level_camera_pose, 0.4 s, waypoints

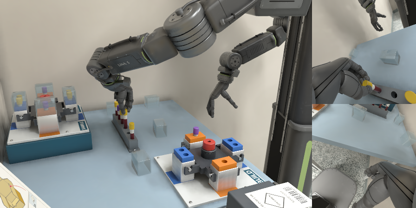R 271 449 1083, 39 90 -22, -92 39 0, 81, tips 13 -10 103, 18 89 104, 3 90 105, -11 90 102, -24 88 86. L -103 366 892, 0 100 0, -41 0 -91, 9, tips 13 -27 104, 19 -49 105, 5 -49 105, -8 -34 52, -17 -33 47. Base. Camera 1287, 0 36 93, 100 0 0
R568612521539590478408539500081t500500500i500500500m500500500r500500500l500500500 L474591473500600500459500409009t500500500i500500500m500500500r500500500l500500500 B500500500

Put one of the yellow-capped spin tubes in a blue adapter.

L489578464500600500449500414000t500487496i499506498m500507497r500500497l500500497
